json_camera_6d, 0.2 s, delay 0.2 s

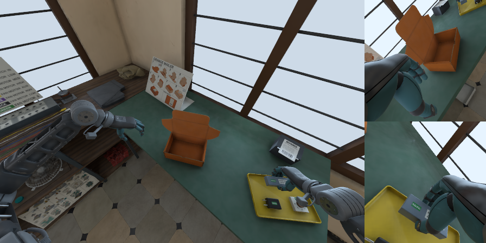R 444 276 564, 0 64 77, 6 -77 64, 35, tips 16 21 124, 21 71 125, 4 70 125, -12 70 121. L -239 70 591, 0 64 77, -91 32 -27, 60, tips 14 -10 124, 21 -84 125, 4 -84 125, -13 -84 121. Base. Camera 676, 0 -65 -76
{"right": {"position": [0.444, 0.276, 0.564], "rotation": [-0.998, -0.047, 0.033, 0.057, -0.767, 0.639], "gripper": 0.035, "thumb": [0.016, 0.021, 0.124], "index": [0.021, 0.071, 0.125], "middle": [0.004, 0.070, 0.125], "ring": [-0.012, 0.070, 0.121]}, "left": {"position": [-0.239, 0.070, 0.591], "rotation": [0.421, 0.698, -0.579, -0.907, 0.322, -0.271], "gripper": 0.060, "thumb": [0.014, -0.010, 0.124], "index": [0.021, -0.084, 0.125], "middle": [0.004, -0.084, 0.125], "ring": [-0.013, -0.084, 0.121]}, "base": [0.000, 0.000, 0.000]}

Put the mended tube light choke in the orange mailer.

{"right": {"position": [0.364, 0.219, 0.553], "rotation": [-0.973, 0.174, -0.153, -0.231, -0.749, 0.621], "gripper": 0.020, "thumb": [0.015, 0.045, 0.118], "index": [0.020, 0.058, 0.122], "middle": [0.004, 0.062, 0.123], "ring": [-0.012, 0.068, 0.121]}, "left": {"position": [-0.239, 0.070, 0.591], "rotation": [0.421, 0.699, -0.578, -0.907, 0.322, -0.271], "gripper": 0.060, "thumb": [0.015, -0.009, 0.124], "index": [0.021, -0.084, 0.125], "middle": [0.004, -0.084, 0.125], "ring": [-0.013, -0.084, 0.121]}, "base": [0.000, 0.000, 0.000]}
